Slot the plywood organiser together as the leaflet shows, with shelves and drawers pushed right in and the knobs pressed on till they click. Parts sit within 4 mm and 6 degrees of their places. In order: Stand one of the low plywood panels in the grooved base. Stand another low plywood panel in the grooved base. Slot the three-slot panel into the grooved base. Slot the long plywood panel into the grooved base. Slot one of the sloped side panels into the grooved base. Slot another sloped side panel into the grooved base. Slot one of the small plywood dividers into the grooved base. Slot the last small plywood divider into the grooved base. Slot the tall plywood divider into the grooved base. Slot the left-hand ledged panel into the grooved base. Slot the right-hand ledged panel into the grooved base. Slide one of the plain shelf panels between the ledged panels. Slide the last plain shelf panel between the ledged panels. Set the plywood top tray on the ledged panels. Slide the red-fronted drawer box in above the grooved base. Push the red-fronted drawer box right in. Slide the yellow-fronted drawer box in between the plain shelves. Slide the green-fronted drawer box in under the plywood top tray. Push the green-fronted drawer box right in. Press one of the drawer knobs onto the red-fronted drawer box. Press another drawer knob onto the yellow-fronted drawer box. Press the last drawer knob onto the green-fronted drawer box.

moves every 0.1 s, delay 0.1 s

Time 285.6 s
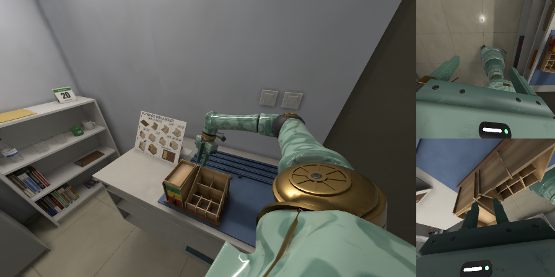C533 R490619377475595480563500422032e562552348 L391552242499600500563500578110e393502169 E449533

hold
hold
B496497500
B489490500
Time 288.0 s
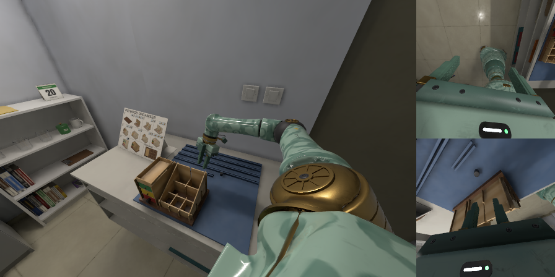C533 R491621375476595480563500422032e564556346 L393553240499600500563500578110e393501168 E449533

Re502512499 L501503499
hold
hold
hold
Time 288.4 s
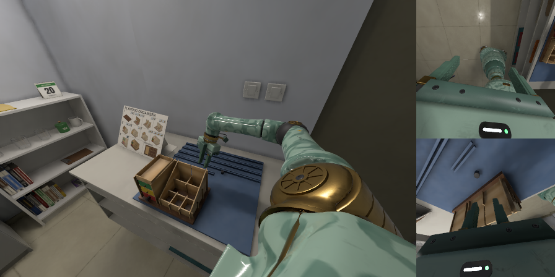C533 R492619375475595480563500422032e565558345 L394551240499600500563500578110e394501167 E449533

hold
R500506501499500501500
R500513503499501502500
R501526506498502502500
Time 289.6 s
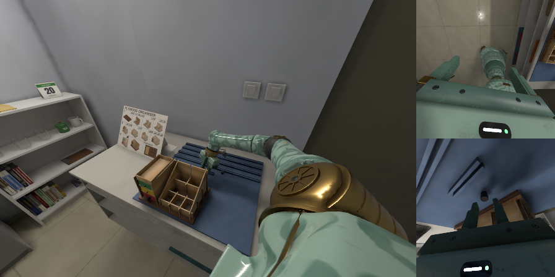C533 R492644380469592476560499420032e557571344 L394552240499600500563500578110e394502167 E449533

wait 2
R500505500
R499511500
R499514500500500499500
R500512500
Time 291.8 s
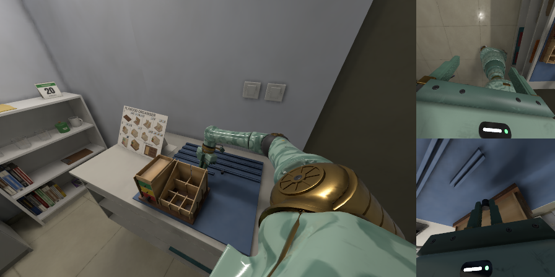C533 R489636379478594475563495422017e555569346 L394552240499600500563500578110e394502167 E449533

R484447487500494484500
R484449483501494483500
R482451478501494482500
R480454473502494481500
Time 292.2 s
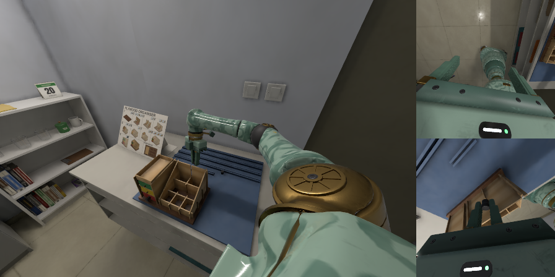C533 R482615374501597476566481427017e545562350 L394552240499600500563500578110e394502167 E449533

R478461468503494481500
R476469463505495481500
R474481458507495482500e453467500
R473491455509494483500e450466495
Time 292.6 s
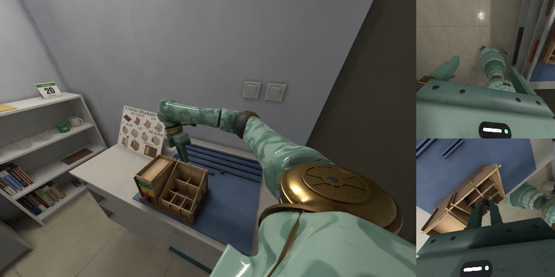C533 R472600360528595482564468430017e529552352 L394552240499600500563500578110e394501167 E449533

R473503456510493485500e447477489
R472512459512493487500
R472521464514492489500e445496479
R472524470515491491500e446501475
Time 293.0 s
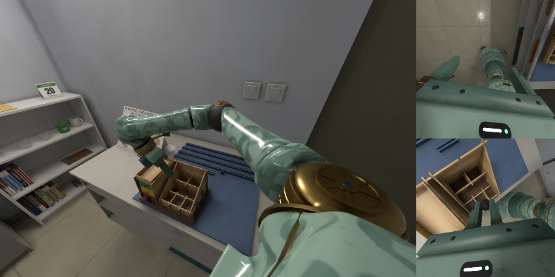C533 R460603343548588501564466431017e508543348 L394552240499600500563500578110e394502167 E449533

R473525476515491493500
R474525481516490494500
R475526485516489495500
R476525488516489496500
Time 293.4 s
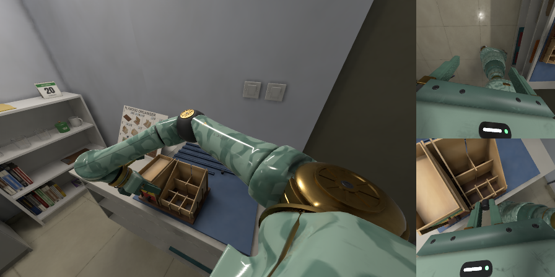C533 R449613333556578528570473434017e486544336 L394551240499600500563500578110e394501167 E449533

R476524492516489497500
R477522496517489498500
R478520500517489498500
R478519502517488498500
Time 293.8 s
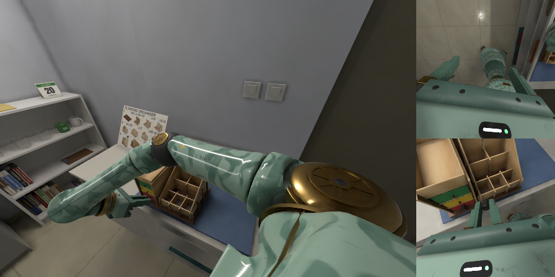C533 R440622331554567550578483439017e473553322 L394551240499600500563500578110e394501167 E449533

R479518506516488498500
R480516509516488499500
R483514515515488500500
R487512520514488499500e503527482
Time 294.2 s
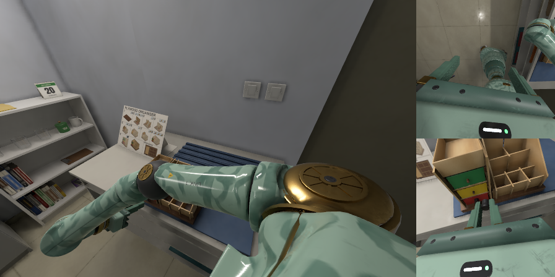C533 R430630333545549575587495451017e467565307 L394551240499600500563500578110e394501167 E449533

R496507523509491499500e507517498
R503504521505495500500e507506510
R505501514
hold
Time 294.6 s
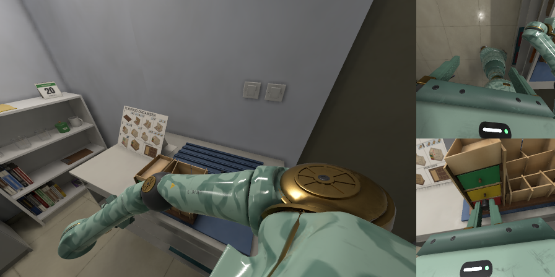C533 R428632341537539584592499460017e469573305 L394552240499600500563500578110e394502167 E449533

R501499501
hold
hold
hold
hold
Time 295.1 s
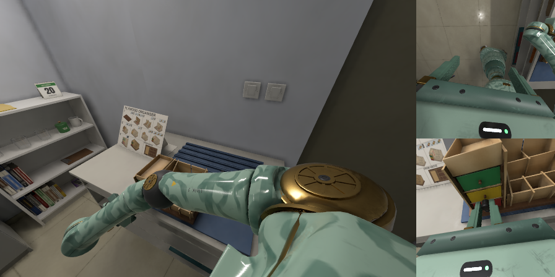C533 R429632342537539584592499460017e469572306 L394551240499600500563500578110e394501167 E449533

hold
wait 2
R504499505
R506499508
R505499509
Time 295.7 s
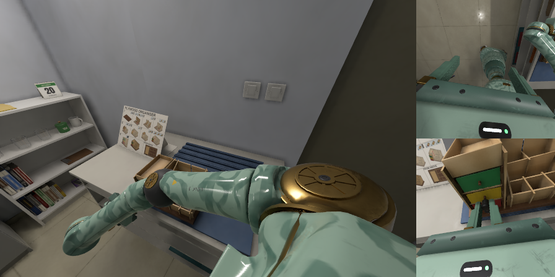C533 R430632344537539585592499460017e469572307 L394551240499600500563500578110e394501167 E449533

R504500506
R502500504
hold
R502500503501501499500
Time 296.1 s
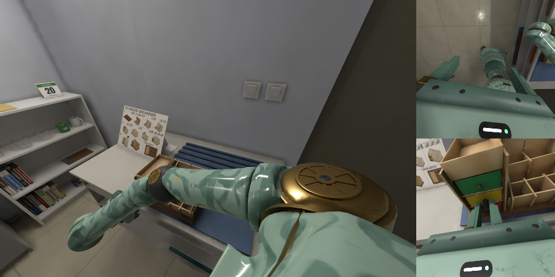C533 R430632345537539584592499460017e471572310 L394551240499600500563500578110e394501168 E449533

R502500502
R501500499500500500500
hold
hold
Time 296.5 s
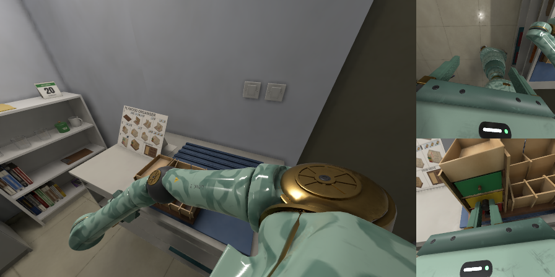C533 R431632346537538585592499460017e471572309 L394551240499600500563500578110e394501167 E449533

hold
R501500502
R502501504
R503503505
R504504506499500501500
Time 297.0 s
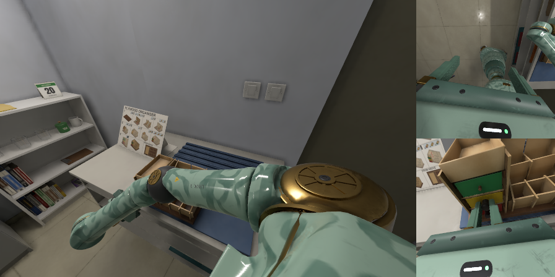C533 R431633346537538585592499460017e471572309 L394551240499600500563500578110e394501167 E449533

R504504506497500501500
R504503507496501501500
R504503506497501501500
hold
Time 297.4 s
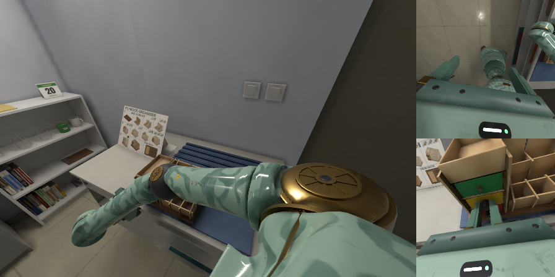C533 R431633347537541583592499460017e471571312 L394552240499600500563500578110e394502168 E449533

hold
R503502503
R502500500
R500500497
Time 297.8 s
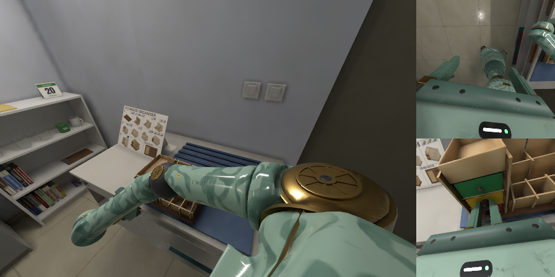C533 R431633347536542583592499460017e472571312 L394552240499600500563500578110e394502168 E449533

R499499495
R499499494 L501499499
hold
hold
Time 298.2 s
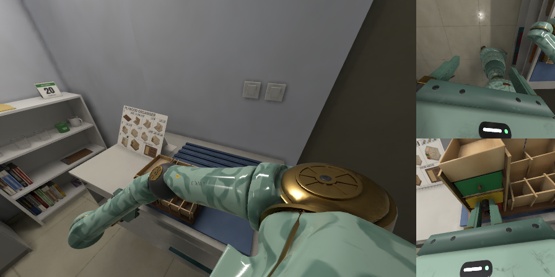C533 R430632345536542583592499460017e471571311 L394551240499600500563500578110e394501167 E449533

hold
hold
R502499502
R503499504500500501500
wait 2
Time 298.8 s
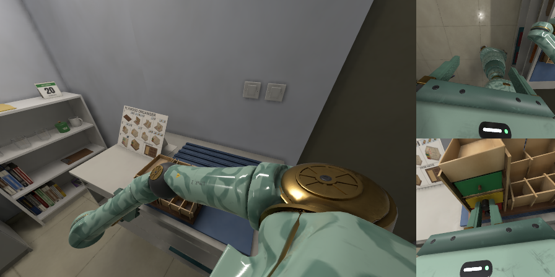C533 R431632346536542583592499461017e472571312 L394551240499600500563500578110e394501167 E449533

hold
hold
R501500500500500500515
hold
hold
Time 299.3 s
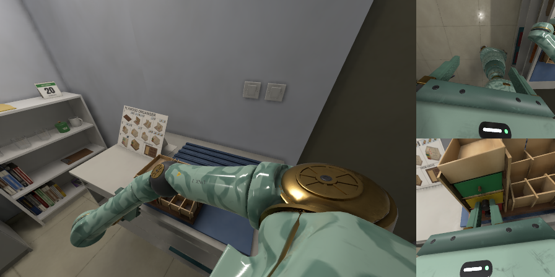C533 R431632346536542583592500461019e472570312 L394551240499600500563500578110e394501167 E449533

hold
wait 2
R498495492
R494489485499500500500
R493479483496501502500
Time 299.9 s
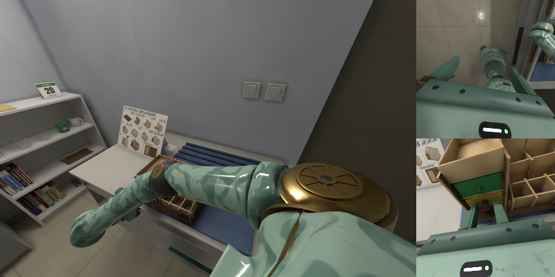C533 R431632345536542583592500461032e471570312 L394551240499600500563500578110e394501167 E449533

R496469486492501505500
R503459495487501507500
R512454504483500507500
R523457514482500507500
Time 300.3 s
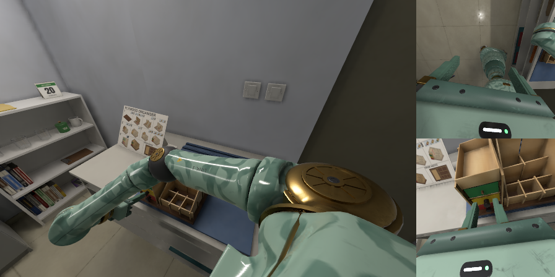C533 R429623340534551579592501460032e472559319 L394551240499600500563500578110e394501167 E449533

R531465521481499506500
R537475527482499505500
R542483531482499505500
R545492532483499505500
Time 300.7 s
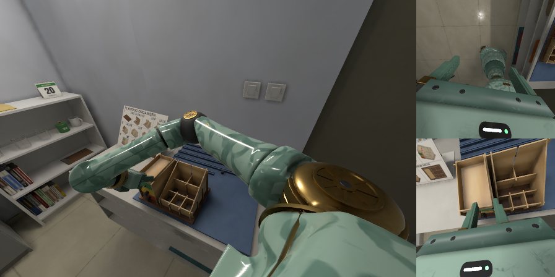C533 R440606347525575561593500462032e491546340 L394551240499600500563500578110e394501167 E449533

R546497532483500504500
R546503532484500504500
R546506531484500504500
R547509529484500505500
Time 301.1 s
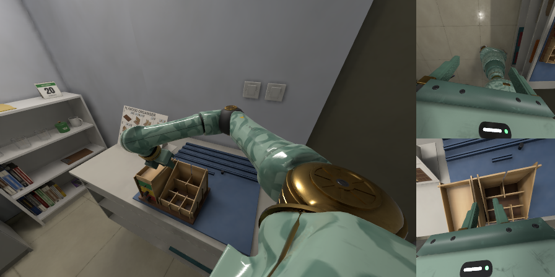C533 R457604359520588544593497463032e519548351 L394551240499600500563500578110e394501167 E449533

R547512528484500505500
R546515527484501506500
R546517526484501506500
R546518524484501506500
